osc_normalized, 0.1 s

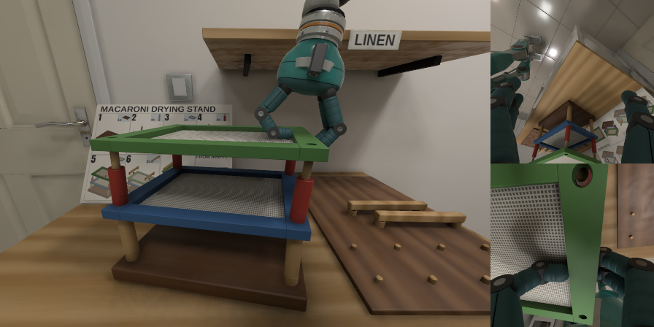R 411 -218 195, -1 22 -98, -56 -81 -18, 9, tips 0 -11 116, 12 12 129, -12 17 132. L 454 324 254, 2 -24 -97, 99 10 -1, 126, tips 0 75 145, 12 -74 147, -12 -74 147. Base. Head -25 18. Camera 192 -38 261, 87 -40 -30, -42 -91 0

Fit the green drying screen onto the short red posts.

[0.002, 0.000, 0.026, 0.000, 0.000, 0.000, 1.00, 0.000, 0.000, 0.000, 0.000, 0.000, 0.000, 0.000, 0.000, 0.000, 0.000, 0.000, 0.000, 0.000, 0.000, 0.000, -1.00, 0.000, 0.000, 0.000, 0.000, 0.000, 0.000, 0.000, 0.000, 0.000, 0.000, 0.000, 0.000, 0.000, 0.000]
